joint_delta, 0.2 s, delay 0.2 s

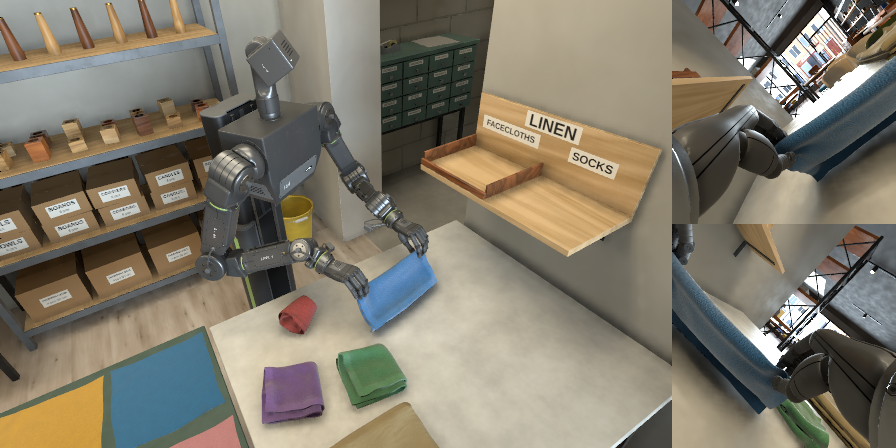R joints -23 15 -16 134 -29 -44 37, 429 -174 100, 57 -3 -82, 82 -5 57, 5, tips 13 34 102, 18 51 105, 3 52 105, -11 48 102, -23 49 91. L joints 9 24 -40 117 -13 -43 39, 504 42 100, 53 -20 -82, -77 29 -57, 5, tips 13 -34 102, 17 -52 105, 4 -52 104, -10 -48 103, -23 -50 92. Torso joints 715. Base. Camera 827 -860 907, -45 67 -58, 86 51 -8

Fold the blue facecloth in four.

R415465497486419586535495t500506498i500494498m500498499r500499500l500501500 L412518517519440551525495t500496499i501505498m500501500r500500500l500500500
